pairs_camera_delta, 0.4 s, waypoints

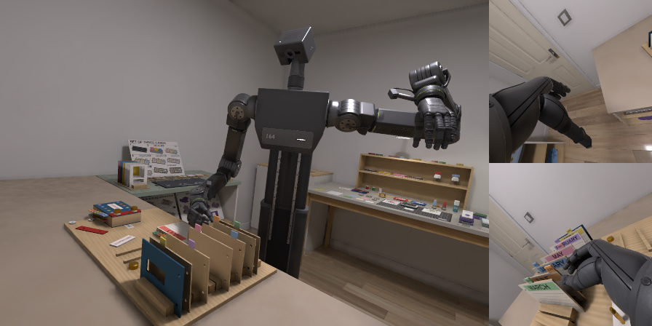R -114 184 809, 72 33 -62, -66 2 -75, 8, tips 12 29 104, 20 49 105, 5 50 105, -8 34 55, -18 33 50. L 429 -45 609, -10 99 12, 29 -8 95, 81, tips 13 10 103, 18 -89 104, 3 -90 105, -11 -90 102, -24 -88 86. Base. Camera 400, 10 -99 -12

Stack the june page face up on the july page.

R: position x=+13 y=+5 z=-12 rotation rx=+0.3 ry=+0.0 rz=-0.3 grip=+1 thumb thumb_x=+0 thumb_y=+0 thumb_z=+0 index index_x=+0 index_y=+0 index_z=+0 middle middle_x=+0 middle_y=+0 middle_z=+0 ring ring_x=+0 ring_y=+0 ring_z=+0 little little_x=+0 little_y=+0 little_z=+0 | L: position x=+0 y=+0 z=+0 rotation rx=-0.1 ry=+0.0 rz=+0.0 | base forward=+0 left=+1 turn_left=+0.0
